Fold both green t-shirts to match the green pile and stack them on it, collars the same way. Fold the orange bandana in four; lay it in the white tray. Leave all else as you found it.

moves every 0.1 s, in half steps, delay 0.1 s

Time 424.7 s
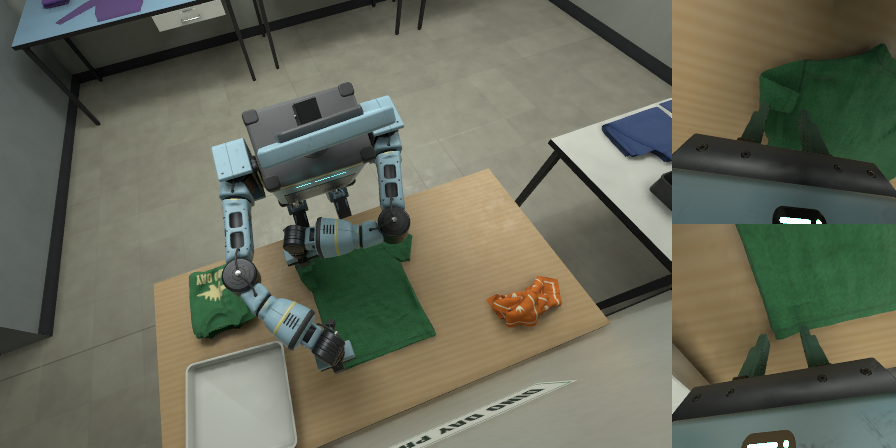C561 R486774273508599492594496533043e421706323 L455769357500600500595500533041e532710363

R498502499 L500502500
R498510499 L504514500498500504500
R498520499502500501500 L510526502497500507500
R501524498 L510532502498500510500
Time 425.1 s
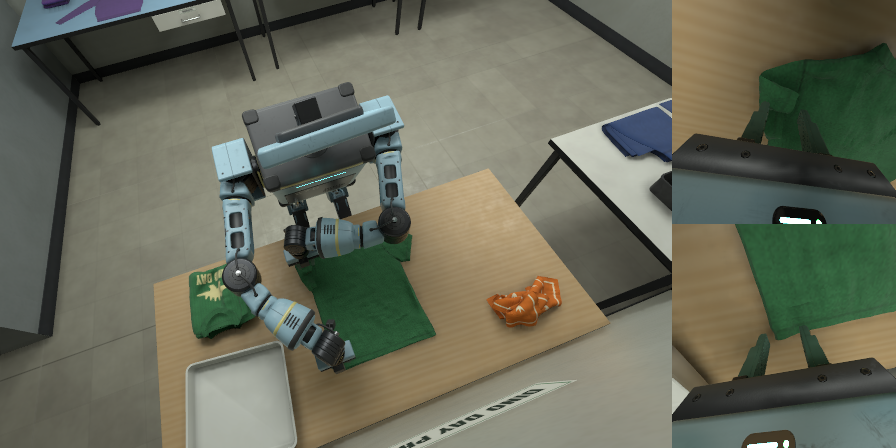C561 R486777272507599492594496533043e422708323 L456772357497600499595503533041e535712364

R501526498502500501500 L506534500499500508500
R500528500 L504536502498500504500
R500528500 L500532500
R500516500 L500518500
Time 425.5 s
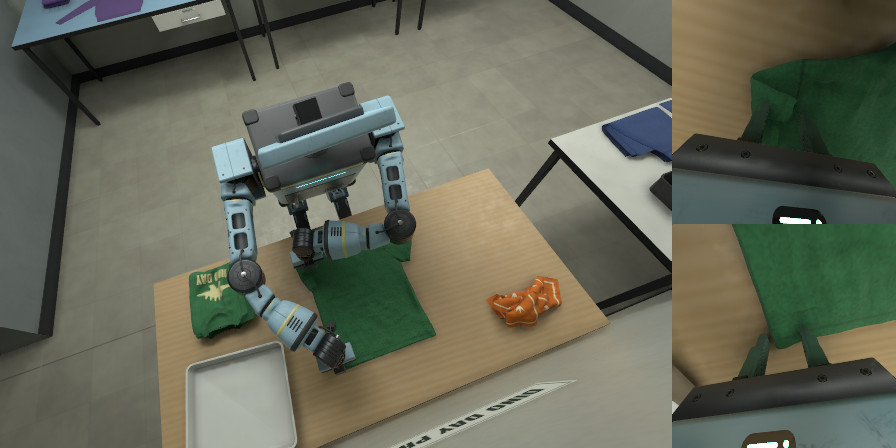C561 R486782272507600493594496533043e424711324 L457780357494600498594507533041e537716365

L500506500
hold
R500502500
R500502500500500500491 L500500500499500502493
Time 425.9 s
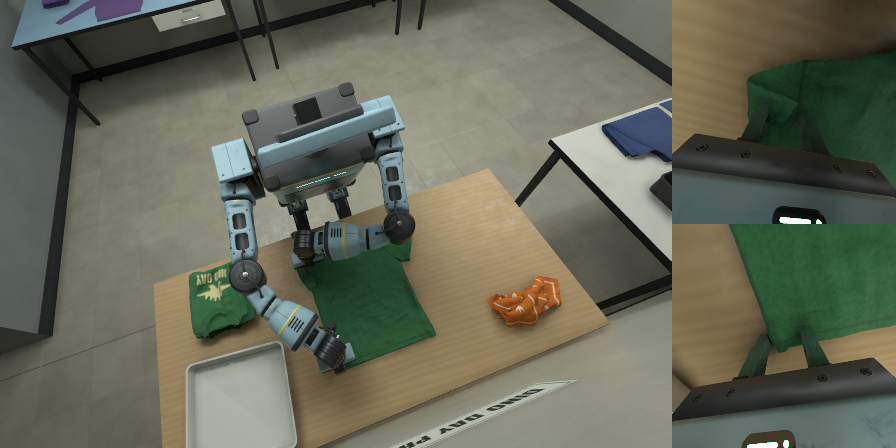C561 R486783272507600493594496533043e424711324 L457781357494600498594507533041e537717365

R504502502 L496500498
R507504503500500500483 L494500498500500500490
R509502504 L491500496500500500490
R507502503500500500490 L493500497500500500492
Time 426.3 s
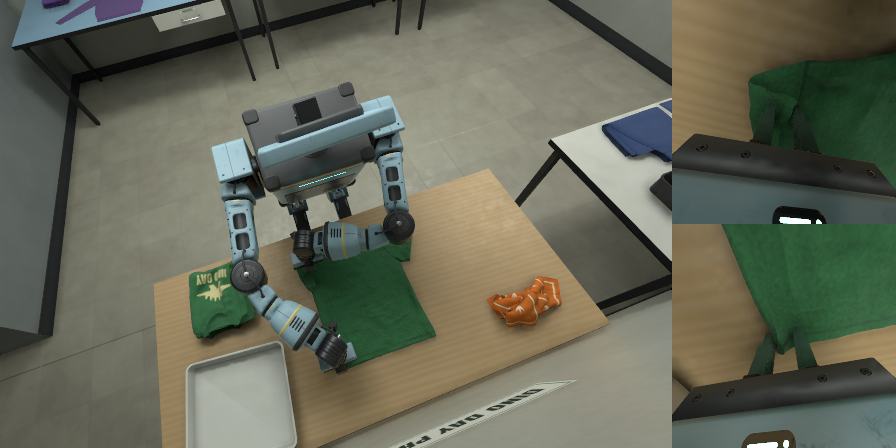C561 R487783273507600493594496533019e425711324 L455781357493600497594507533017e536717365

R510502502500500500490 L493500497
R508504501500500500496 L493500497500500500496
R507504503 L493500497
R506504502500500500494 L494500498500500500494
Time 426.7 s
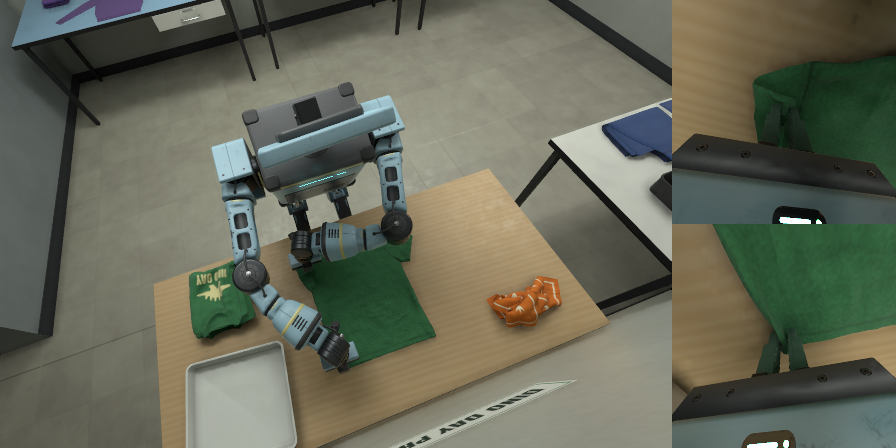C561 R489783273507599493594496533012e427711324 L454781356493600498594507532012e535717365

R509504504500500500494 L493500497500500500494
R509504504 L489500495
R507504503
hold
